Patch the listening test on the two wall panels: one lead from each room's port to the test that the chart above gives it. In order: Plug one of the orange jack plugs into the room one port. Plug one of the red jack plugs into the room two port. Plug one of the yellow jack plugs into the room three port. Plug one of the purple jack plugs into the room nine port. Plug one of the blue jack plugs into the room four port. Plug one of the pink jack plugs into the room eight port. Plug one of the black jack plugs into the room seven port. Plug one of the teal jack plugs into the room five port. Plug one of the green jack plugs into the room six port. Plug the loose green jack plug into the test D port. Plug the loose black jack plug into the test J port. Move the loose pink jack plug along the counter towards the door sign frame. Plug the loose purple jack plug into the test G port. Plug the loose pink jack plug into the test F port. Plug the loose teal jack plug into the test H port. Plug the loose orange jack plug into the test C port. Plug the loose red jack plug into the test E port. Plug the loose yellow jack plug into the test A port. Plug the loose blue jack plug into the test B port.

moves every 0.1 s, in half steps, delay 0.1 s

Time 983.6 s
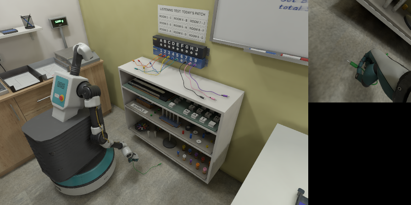C535 R441866529477597490565523572000t518536606i519552607m507544566r490542558l478541553e395750493

R566438535505500495500
R566440533505502495500
R566440535505502495500
R564442537505500495500
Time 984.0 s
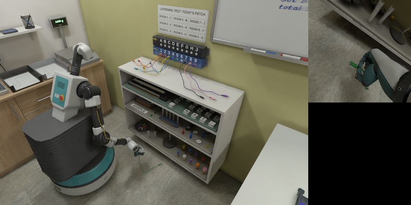C535 R455854536481598493566518573000t517536607i519552608m507544566r490542559l478541553e401747489

R565444543505500493500
R560448547503500490500
R558458550503500492500
R559468555503500492500
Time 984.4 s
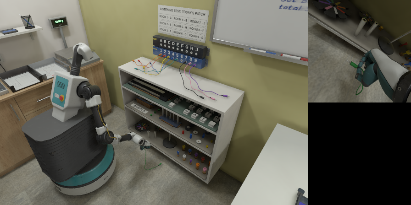C535 R469842545486599496567513573000t517536607i519552608m507544566r490542559l478541553e408746489

R550482549
R539492542501500496500
R528494532
R517496521
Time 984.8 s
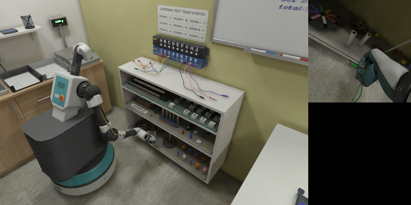C535 R481839556490599497568509573000t517536607i519552608m507544566r490542559l478541553e414748498

R509496509500500498500
hold
hold
hold
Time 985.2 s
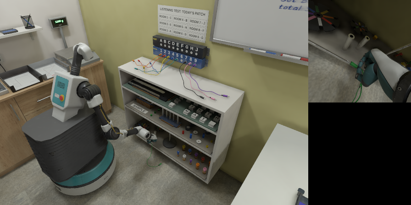C535 R483839559490600497568509573000t517536607i519552608m507544566r490542559l478541553e415749502

hold
hold
R498496498
hold
hold
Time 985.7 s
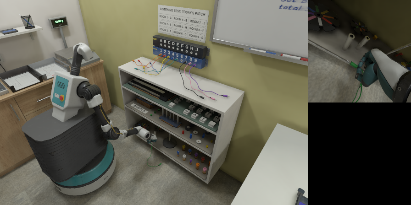C535 R483839559491600497568508573000t517536607i519552608m507544566r490542559l478541553e415749502

hold
R518498502498498500500
R535502507498496498500
R545504512499496496500
R545508512497496495500
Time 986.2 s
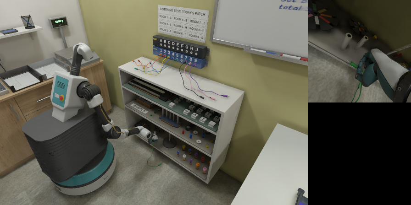C535 R487839559491600496567509574000t517536607i519552608m507544566r490542559l478541553e418748505

R541512514495496495500
R533516513495498495500t500504498
R519514509497498495500
R507508505499498496500i500497498
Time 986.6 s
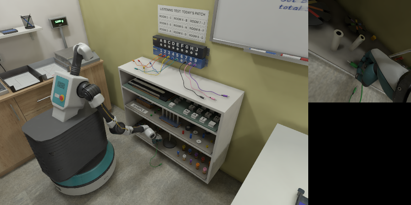C535 R496843562494600493565509575000t517536607i519552608m507544566r490542559l478541553e424748517

R500502502
Rt501503498
R498496500
hold
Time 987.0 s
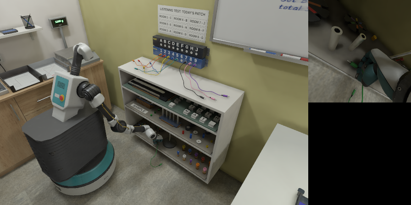C535 R497845562496600492565508576000t517536607i519552608m507544566r490542559l478541553e425748520

hold
hold
hold
R498496498500516500500
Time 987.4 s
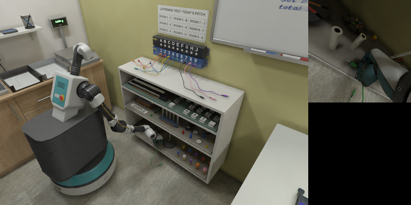C535 R497845563496600492565508576000t518536607i519552608m507544566r490542559l478541553e425748520

R498496498500532500500t500504498
R498496500500538500500
R500494502500538500500
R498494500500538500500
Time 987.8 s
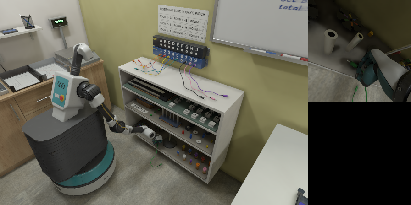C535 R497845562494600493578509563000t518537606i519552608m507544566r490542559l478541553e422749521

R498496500500536498500
R498498500500532498500
R500498500500528500500i501497499
R500498500500518500500t500502499i500501499m500500502r500499501l501500502
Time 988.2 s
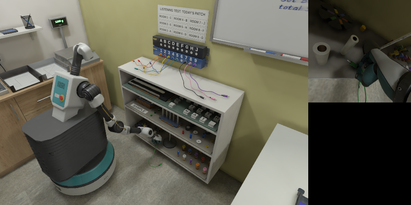C535 R497845562493600495591508540000t518537606i519552608m507544566r490542559l478541553e419751523

Rt500497501i499507500m499499505r500500502l501498503
R498496500t500494500i499510500m499500506r501497504l500499503
Rm500501504r501497504l501498503
Ri499505500m500500502r500499503l501499503
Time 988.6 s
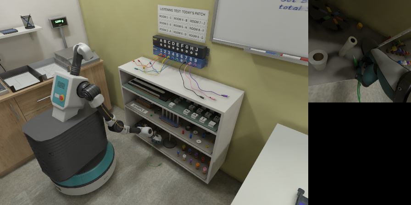C535 R497846562493600495594508533002t518534607i518558608m506544570r490541561l478540556e419751524

Rm500500502
Rr500501501
Rm500500502r500501501l500500501
Rr500501501
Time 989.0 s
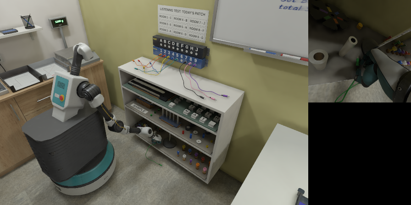C535 R497846562493600495594508533007t518531606i518563608m506544573r490540565l479539558e419751524

hold
Rr500500501
hold
hold
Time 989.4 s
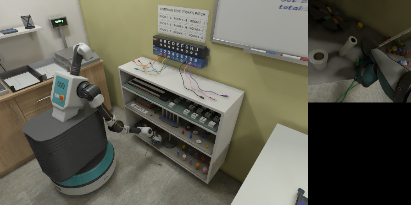C535 R497846562493600495594508533008t518531606i518564608m506544574r490540566l479539559e419751524

R500492500504506503500
R500490500505512507500
R498490502509520505500
R495492503512528504500
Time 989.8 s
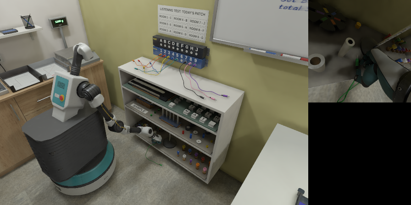C535 R497845563490599499596510527008t518531606i518564608m506544574r490540566l479539559e419751524

R494496501514534504500
R498494502514536502500
R498496502514536500500
R497496504514536498500
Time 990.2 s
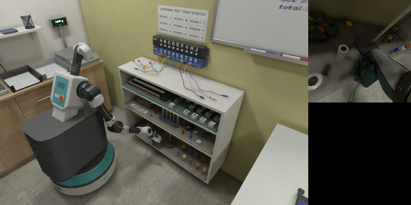C535 R497844563489599511599510503008t518531606i518564608m506544574r490540566l479539559e418751523

R496496501515536496500
R496498501513536496500
R498498502513536496500
R499496504511536493500
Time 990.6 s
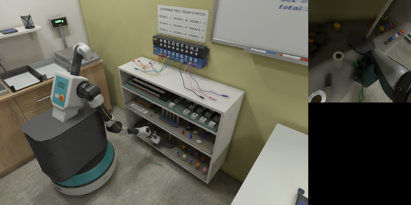C535 R496845565496597523597509478008t518531606i518564608m506544574r490540566l479539559e416752524

R498498502511536493500
R497498504511536493500
R500496502509534493500
R501496504507534493500
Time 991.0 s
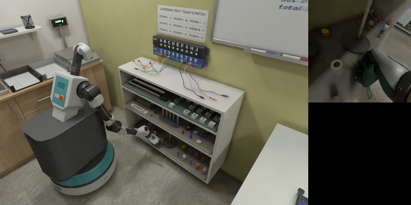C535 R497845565509595530588507453008t518531606i518564608m506544574r490540566l479539559e414753527

R500498502505530495500
R499496504503528494500
R500494502503518496500
hold
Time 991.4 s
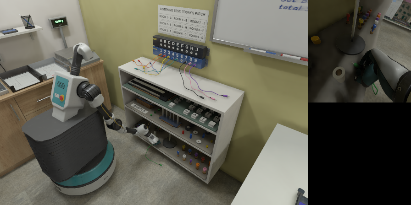C535 R497845566519593530576505436008t518531606i518564608m506544574r490540566l479539559e414752532

hold
hold
R502498500500512498500
R506500503500522498500
R504500503500516498500
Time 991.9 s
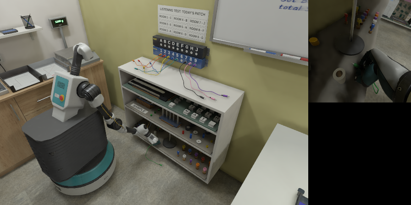C535 R498846566521593530573505432008t518531606i518564608m506544574r490540566l479539559e415752534

R500500500
hold
R500496500
hold
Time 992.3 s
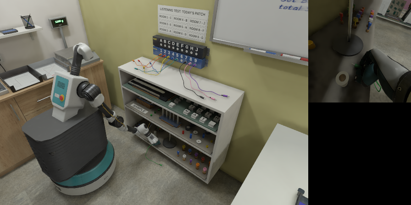C535 R498847566524593528568505427008t518531606i518564608m506544574r490540566l479539559e417751538

hold
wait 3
R498492500
hold
hold
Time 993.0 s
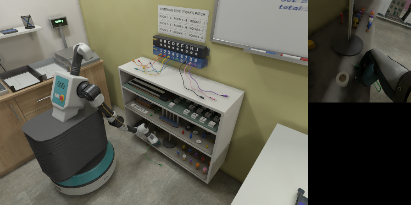C535 R499846566524593528568505427008t518531606i518564608m506544574r490540566l479539559e417751539

hold
R498498498
hold
R500496500
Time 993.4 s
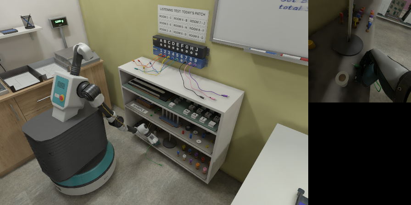C535 R498847566524593528568505427008t518531606i518564608m506544574r490540566l479539559e417751539

hold
hold
hold
R498496500
R498498500
